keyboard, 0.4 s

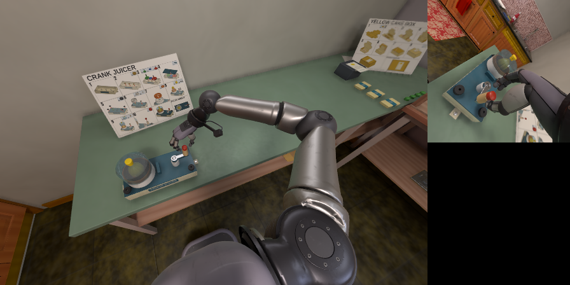R -110 479 320, -8 100 0, -93 -7 -37, 33, tips 13 18 104, 20 61 105, 5 65 105, -8 34 56. Base. Head -22 55. Camera 630, 0 82 57, 100 0 0

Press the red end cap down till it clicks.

> w1 x1 middle 0 -6 0
